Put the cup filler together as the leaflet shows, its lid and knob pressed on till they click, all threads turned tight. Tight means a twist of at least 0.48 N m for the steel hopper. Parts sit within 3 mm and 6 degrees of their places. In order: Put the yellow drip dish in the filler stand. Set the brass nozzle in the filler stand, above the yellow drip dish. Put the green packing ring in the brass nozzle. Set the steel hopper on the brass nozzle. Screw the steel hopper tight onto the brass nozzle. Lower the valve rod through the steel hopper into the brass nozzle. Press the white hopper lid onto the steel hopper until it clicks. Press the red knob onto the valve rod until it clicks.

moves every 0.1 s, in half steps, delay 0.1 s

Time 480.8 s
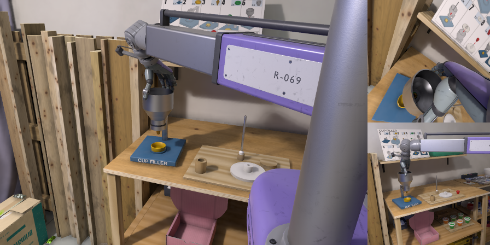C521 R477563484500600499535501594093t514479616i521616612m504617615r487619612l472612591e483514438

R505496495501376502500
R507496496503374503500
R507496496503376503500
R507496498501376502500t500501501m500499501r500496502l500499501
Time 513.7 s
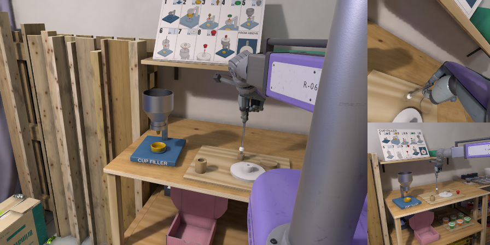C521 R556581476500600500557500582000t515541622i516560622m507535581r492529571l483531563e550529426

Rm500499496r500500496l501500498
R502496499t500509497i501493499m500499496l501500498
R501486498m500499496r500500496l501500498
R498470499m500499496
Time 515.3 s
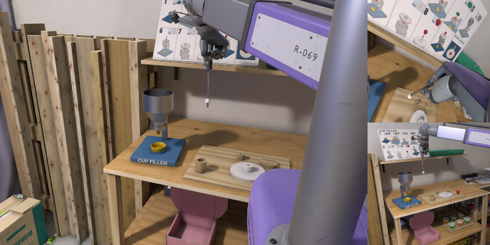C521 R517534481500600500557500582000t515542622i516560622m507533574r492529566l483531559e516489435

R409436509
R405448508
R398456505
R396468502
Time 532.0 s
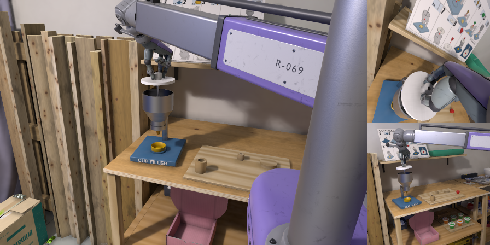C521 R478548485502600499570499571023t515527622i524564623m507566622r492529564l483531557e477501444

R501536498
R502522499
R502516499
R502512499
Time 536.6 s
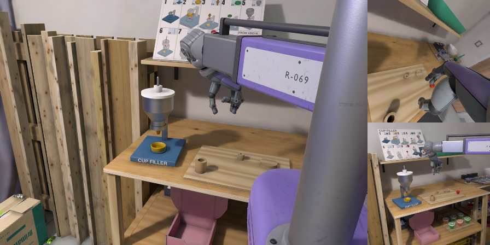C521 R536569456501600499597500522045t515517622i524577623m506577623r491532578l482532570e520518425

R595558461500536500500
R592558462500536500500
R594560462500538500500
R594560462500540500500
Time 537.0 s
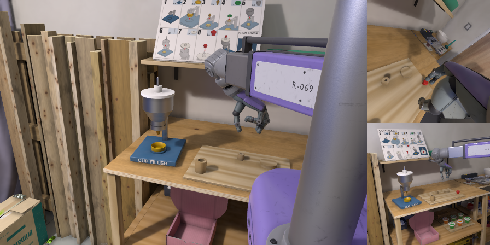C521 R556582449500600500600500497045t515517622i524577623m506577623r491532578l482532570e535528423

R593560460500538500500
R592558462501538498500
R586558464500534500500
R574554470500530500500
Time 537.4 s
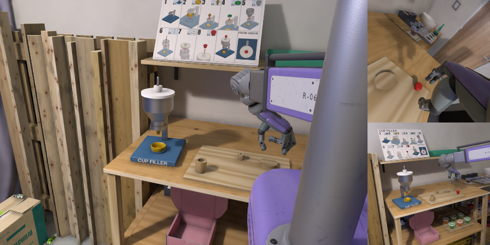C521 R577596440500600500594500467045t515517622i524577623m506577623r491532578l482532570e555541422

R547544479500520500500
R521532491
R507518498501502498500
hold
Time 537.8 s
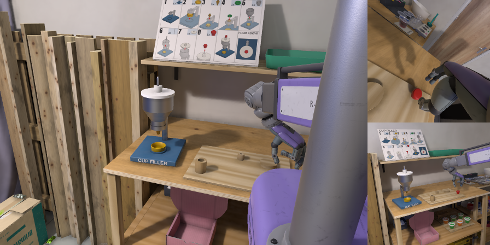C521 R583603437500600500591500458045t515517622i524577623m506577623r491532578l482532570e561547421

hold
hold
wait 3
R500510500i500499500m500499500
R500524500t500505500i500497500m500497500r500499498l501500500
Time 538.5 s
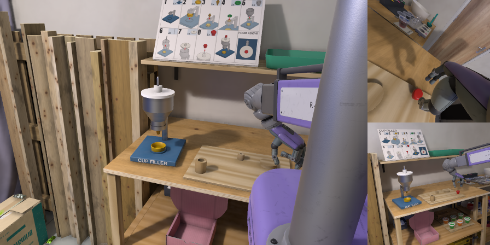C521 R583604438500600500591500458045t515517622i524577623m506577623r491532578l482532570e561548422

R500538500t500501500i500498500m500498500r500500499
R500546500t500502500i500498500
R501540498t500506499i500496500m500496499r500500498l501500499
R502530499t500502500m500496500r501500500l500501501
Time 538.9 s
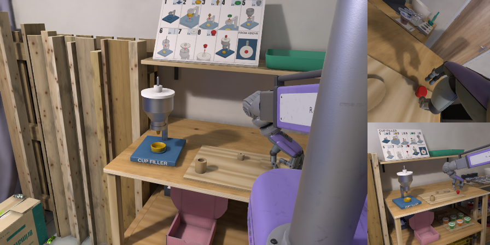C521 R583611438500600500591500458041t515519622i524575623m506575623r491531578l482532570e560554422

R502514499t500504500i500494500m500495500r501500500
R502504499t500503501i500494500m500496501r500500501
Ri500494500m500495500r499500500
Rt500504500i500494500m500495500
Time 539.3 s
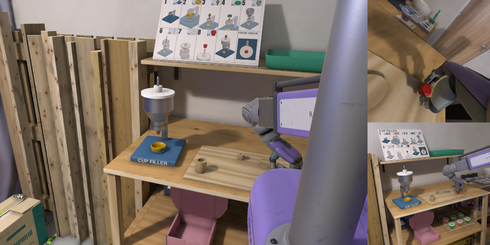C521 R583615438500600500591500458031t515524622i524569623m506570623r492531578l482532570e560557422

Rt500505500i500494500m500494500
Rt499500500i500498500m500494500
Rt500504499i500497499m500499499
Rt501509497i499496499m500498498r500499497l501499498
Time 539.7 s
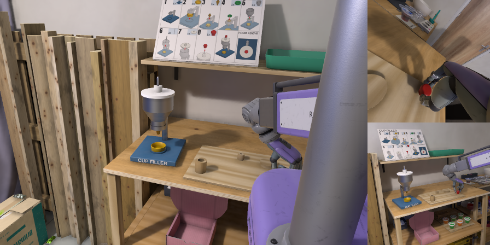C521 R583615438500600500591500458025t515525623i524565623m506565624r491531578l481533571e560557422

Rt501514496i499494499m500497498r500499496l502499496
Rm500495498
Rt501511497i499493499m500494498r500499496l502500496
Rr500499496l502499496
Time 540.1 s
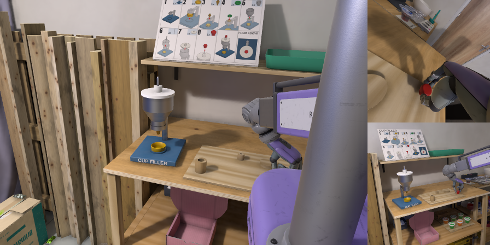C521 R583615438500600500591500458024t515527622i524565623m506566623r491531576l482531567e560557422

Rt501512497r500499496
R501492498r500499496l501499496
R500480500r500499496l501499496
R488464505500494500500i499493499r500499496
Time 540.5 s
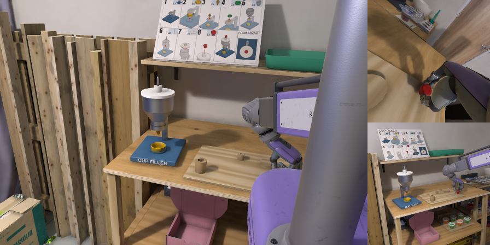C521 R583615438500600500591500458023t515526622i524564623m507565623r491529572l484530563e560557422

R467446514500484500500r500499496l500500498
R444436525500476500500r500499496
R428432531499468502500t502513496r500500496l500501499
R421432533499464502500
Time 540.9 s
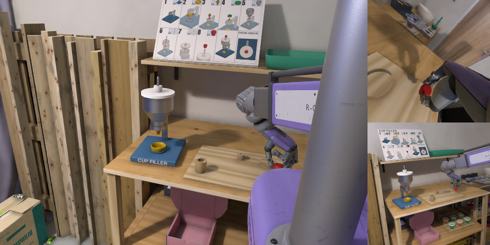C521 R576605441501600500594500467023t515526622i524563623m507565623r492528568l483530559e554549422

R421430535500464500500
R421430535500464500500r500500497l500501499
R418430537500464500500
R418430537501464502500
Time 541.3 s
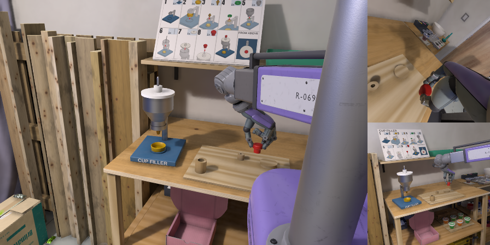C521 R559590448501600499600499492023t515526622i524563623m507565623r492528566l483531557e540537423

R418432537501464502500
R419432535502464501500
R419432535500466500500
R419432535499468502500
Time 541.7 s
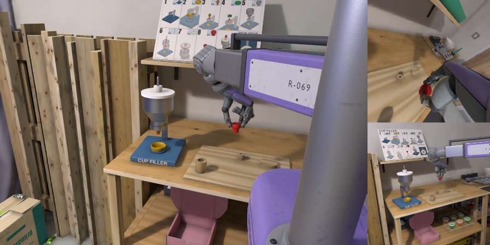C521 R540574457501600500598499521023t515526622i524563623m507565623r492528565l483531556e523522425

R418432537499468502500
R418432537502472501500
R416432536502474501500
R414434536501476502500
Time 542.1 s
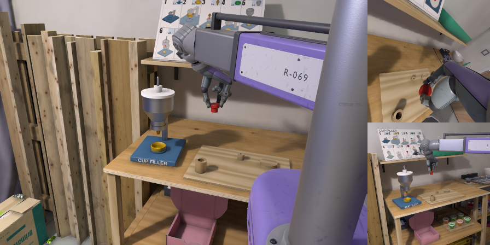C521 R524562464501600499592500539023t515526622i524563623m507565623r492528565l483531556e513514428

R414436538501476502500
R413440540502476501500
R413442540500474500500
R411444541499474502500
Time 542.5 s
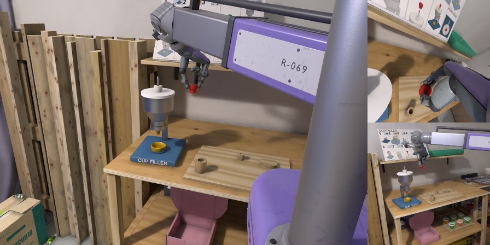C521 R504548473501600500582499557023t515526622i524563623m507565623r492528565l483531556e496500434

R411448541501472502500
R413454541502472501500
R418458539502472501500t503513497m499494498r500501498
R437474529499478502500
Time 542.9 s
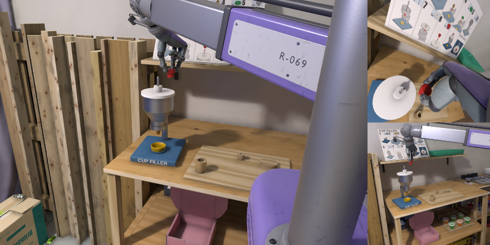C521 R487539481501600500572500570023t515526622i524563623m507565623r492528565l483531556e485493439

R467500516499488502500
R491512504
R501510498
hold
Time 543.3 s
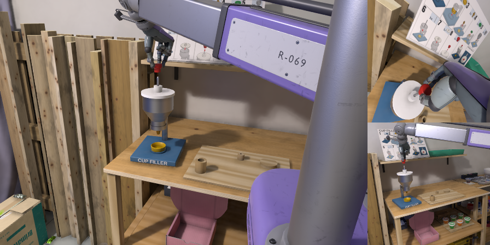C521 R478537485501600499564500577023t517526622i524563623m506564623r492529564l483531556e479491442

R502498499
R502498499502500501500
Rt500514496
hold
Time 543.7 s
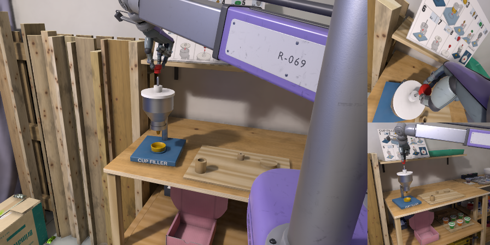C521 R478538485500600500564500577023t517526622i524563623m506564623r492529564l483531556e479492442

hold
hold
hold
R502504499
R502510499
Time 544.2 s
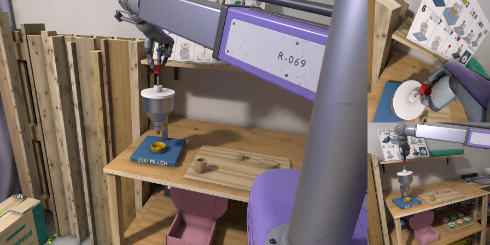C521 R478538485500600500564500577023t516526622i524563623m506564623r492529564l483531556e479492442

R504514499502500501500
R504514499
R502512499
R501512498
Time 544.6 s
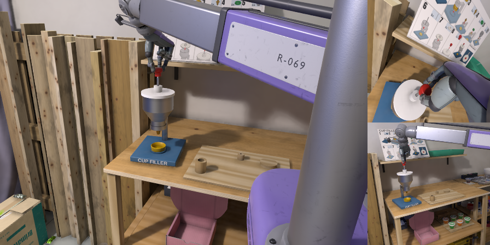C521 R479541485500600501564499577023t516526622i524563623m506564623r492529564l483531556e480495441

R501512498
R502510499
hold
R502500499
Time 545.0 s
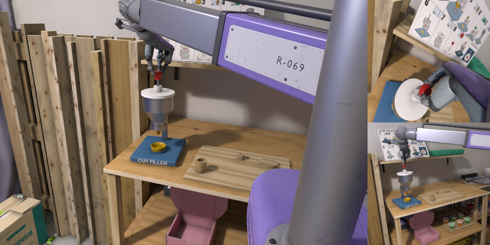C521 R478544485500600501564499577023t516526622i524563623m506564623r492529564l483531556e480497441

hold
hold
Rt502524491i498488497m500490496r500501500l501500503
R502500499t504537482i497480494m500483492
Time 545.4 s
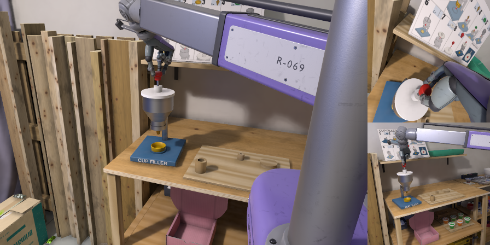C521 R479544485500600501564499577023t515526622i524563623m506564623r492529564l483531556e480497441

R502506499t506542477i496477492m499480490r500500499
R502512499t506543477i495475491m499478489l501500501
R502518499l501500500
R502524501m502479490
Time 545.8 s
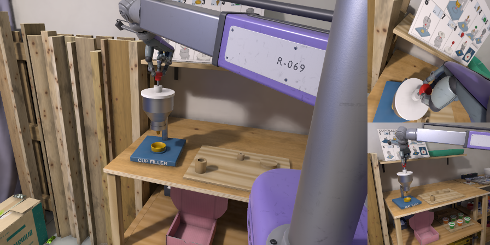C521 R478544485500600501564499577017t516529621i529560622m501562622r492529565l483531557e480498441

R504528501t505539478i490484494
R506530502
R503532503
Ri490480493
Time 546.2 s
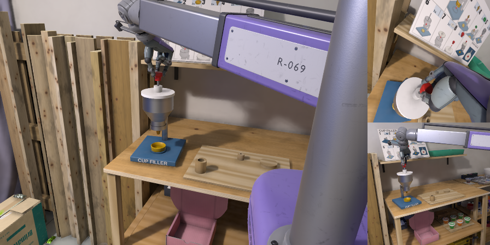C521 R478545484500600502564499577016t516531620i530560622m501565622r492529565l483531557e479499441

hold
hold
Ri494475492
hold
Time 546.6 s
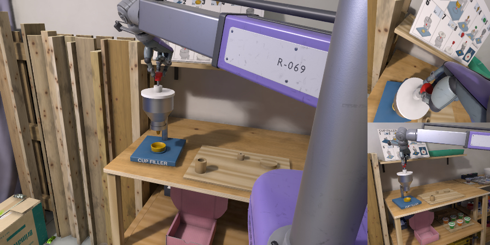C521 R478545484500600502564498577018t516531620i525563623m501565622r492529565l483531557e479499441

hold
R505532505i490479492
R503534505
hold
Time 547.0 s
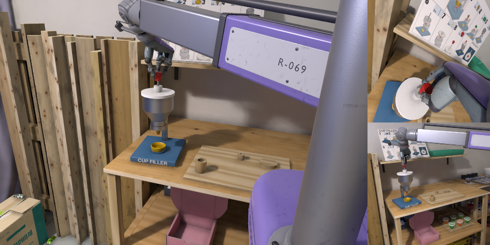C521 R478545485500600502564499577018t516530620i527562623m502564622r492529565l483531557e479499441

R506536502
Ri496476492
hold
R501500504500500500500
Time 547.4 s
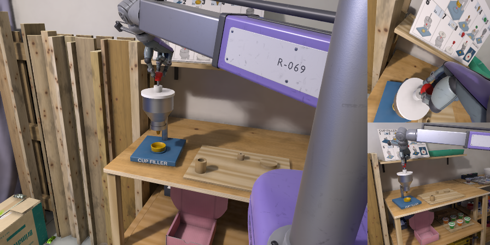C521 R478545485500600502564499577018t516530620i529560622m502565622r492529565l483531557e479499441

Ri490483494
hold
Rt508540479i491487495m503476488
Ri493485494m503475488
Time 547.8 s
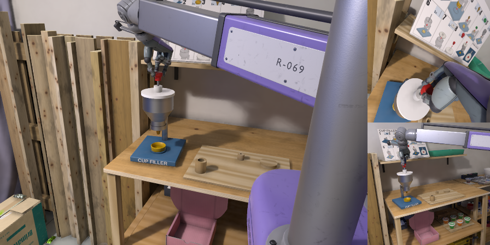C521 R478545485500600502564499577017t513530620i527557622m502566623r492529565l483531557e479499441

Rt504521492i496491497m503486494r500500499
Rt500499500i501498500m499499500r500501500l499500500
R506504500r499500500l499500500
R508502500498500501500t500500499i501499500m498500500r499500500l501500500
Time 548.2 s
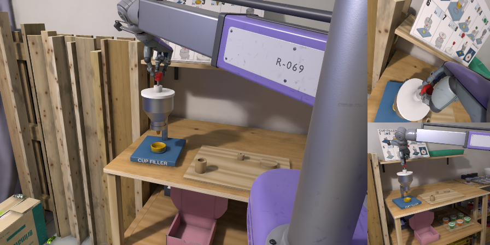C521 R478545485500600502564498577020t513528621i527558622m503568624r492529565l483531557e479499441

R509500498t500500499i501500500r500499500l501500500
R511498499i500501500m499501499
R509496496t499498499i499505501m499504499l500500501
Rt499495500i498508501m502508499r500500504l500499505
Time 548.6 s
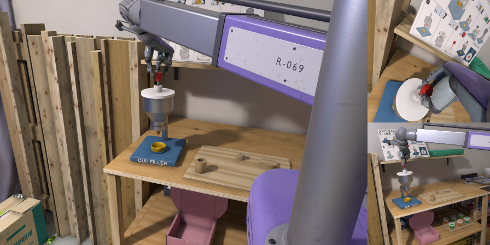C521 R478545485500600501564500577024t515525620i528559622m501568623r492529565l483531556e480498442

Rt500498502i496493499m505495500r499503513l499501514
Rt501499502i497496499m505496500
Rt501499502i498498500
Rt501500500m501496500
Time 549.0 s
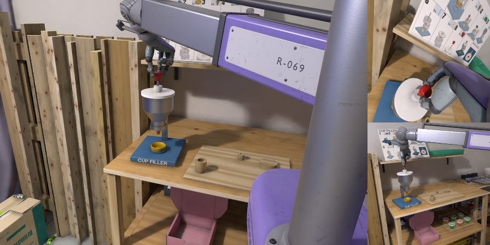C521 R479545485500600501564500577028t514521622i525560622m506568623r491531577l482532569e480498441

Rm500495500
Rm500495500
Rm500494500
Rt500504500i500498500m500499500
Rt501509499i499496499m500497498r500499498l501500499
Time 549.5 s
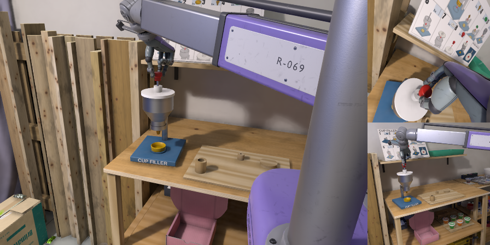C521 R479545485500600501564500577026t515521622i524561623m506563624r491532578l482532570e480498441

Rt501513498i499494499m500495497r500499496l501499496
Rm500494497l502499496
Rt501509498i499495499m500495498r500499496l502499496
R502496499r500499496l502500496
R502490499r500499496l501499496
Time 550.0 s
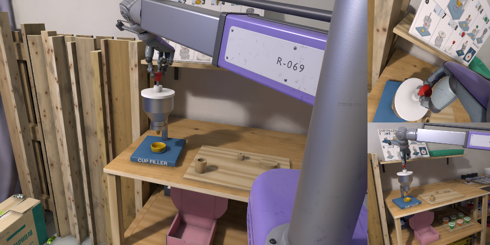C521 R479545485500600501564500577024t515523622i524561623m507563623r491530574l484531565e480498441

R502484499r500499496l501499496
R502478499r500499496l500500497
R503480497
R504484493r500499496l500501498
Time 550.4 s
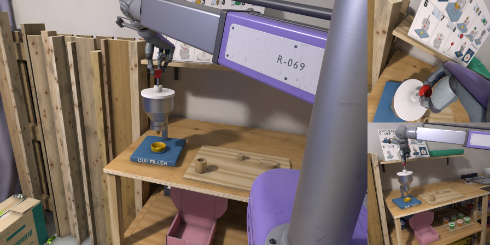C521 R479542485500600501564500577025t515522622i524561623m507563623r492529570l484530560e480496441

R504490493
Rt500511497i499494498r500500496l500500498
Rt499512497m499494498r500500496
Ri499492498r500500496
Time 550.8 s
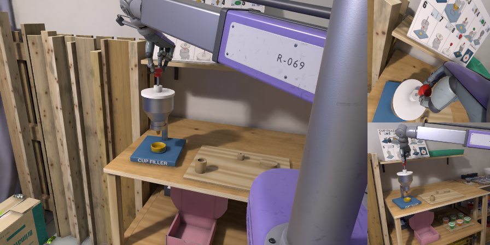C521 R479541485500600501564500577024t516523622i524562623m507563623r492529567l483531558e481495441

hold
Rr500500497
Ri498492498
hold
R504500499
R503506503
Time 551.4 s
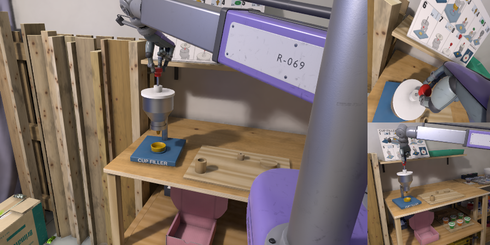C521 R479541485500600501564500577024t516523622i524562623m506563623r492529564l483531557e481495441

R503514503
R504516501
R504514499
R502510499t500509498i499495499m500496499
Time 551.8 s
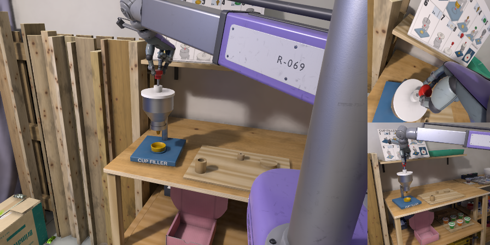C521 R479544485500600501564500577024t515523622i524561622m506562623r492529564l483531557e481497442

R502506499t500503500i500498500m500499500r500500499
Rt501500500i500501500m500501500r500500501l501500500
R502500499498498499500t500499500r499500500l500500499
Ri500502500m500501500r500500499l499500500
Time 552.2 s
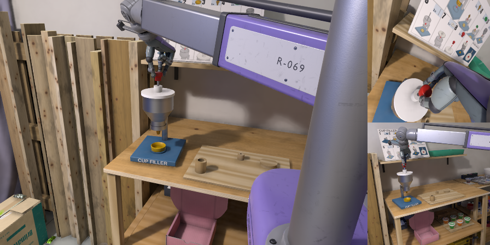C521 R479545485500600501564500577025t515522622i524561623m506563623r492529565l483531557e481498442

R502500499500500500500t500499500m500502500r500500499l500500501
R502498499t500498500i500504500m500504500l500500501
R502484499t500494500i500509500m500509500r500500503l500500502
R503468497t500493500i500513500m500512500r500499505l500501505
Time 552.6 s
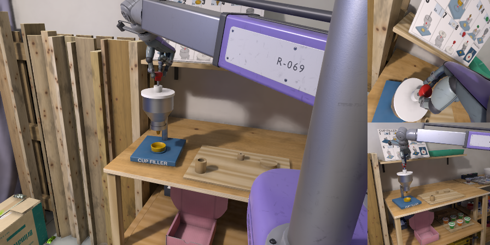C521 R479545485500600500563500577029t515520622i524564623m506565623r492528565l482531557e481498442

R506450491t500496500r499502509l500501510
R511438482t500500499r499502508l500501510
R522436464t500503500i499502500
R532446448t500503500r500501503l500500504
